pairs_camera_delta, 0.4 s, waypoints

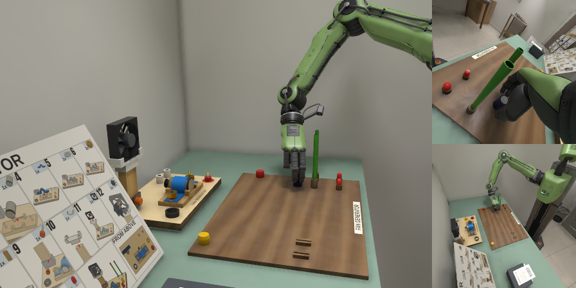R 226 83 1116, 4 96 27, -16 27 -95, 42, tips 15 18 125, 24 76 126, 6 75 126, -10 40 66. Base. Camera 428, -3 -96 -27

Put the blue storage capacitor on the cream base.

position x=+0 y=+0 z=-1 rotation rx=-0.1 ry=+0.0 rz=+0.0 grip=-12 thumb thumb_x=+0 thumb_y=+6 thumb_z=+0 index index_x=-1 index_y=-6 index_z=+0 middle middle_x=+0 middle_y=-6 middle_z=+0 ring ring_x=+0 ring_y=+0 ring_z=+0 | base forward=+0 left=+0 turn_left=+0.0
